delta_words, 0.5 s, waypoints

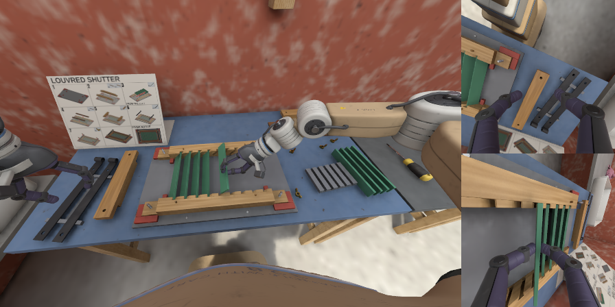R -15 447 301, -71 71 -5, -70 -71 -7, 1, tips 0 -10 145, 0 8 146. L -388 342 171, 0 100 0, -85 0 -52, 53, tips 0 35 146, 0 -35 146. Base. Camera 529, 0 76 65, 100 0 0

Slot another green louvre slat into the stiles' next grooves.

R down 7 near 1 tipleft 2 close 1t500522487i500467478 L open 1t500500500i500499500 B500500500
